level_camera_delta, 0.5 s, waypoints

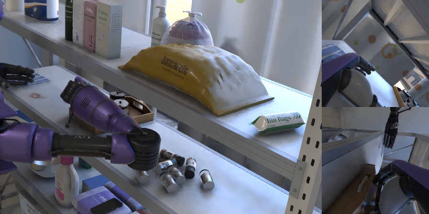R -253 877 1979, 56 54 63, -73 -3 68, 76, tips 26 29 218, 41 134 220, 11 127 219, -17 75 98, -39 74 89. L -683 858 2226, 92 9 -38, -38 5 -92, 168, tips 26 19 216, 37 -182 218, 7 -183 219, -22 -184 213, -49 -181 180. Camera 948, 3 39 92, 100 -9 0

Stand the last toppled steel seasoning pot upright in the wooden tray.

R500500500500500500512t500493500i500507500m500509500r500500501l501499502 L500500500500500500500t500500500r500500500
